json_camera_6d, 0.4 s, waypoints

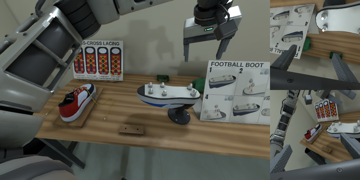R 280 24 112, -75 -27 60, 65 -13 75, 110. L 231 -116 322, 39 51 77, -87 -6 49, 80. Base. Camera 429, 0 -78 -62
{"right": {"position": [0.280, 0.024, 0.112], "rotation": [0.126, -0.953, -0.275, 0.645, -0.131, 0.753], "gripper": 0.110}, "left": {"position": [0.231, -0.116, 0.322], "rotation": [-0.298, 0.856, -0.422, -0.871, -0.064, 0.486], "gripper": 0.080}, "base": [0.000, 0.000, 0.000]}

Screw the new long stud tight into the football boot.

{"done": true}
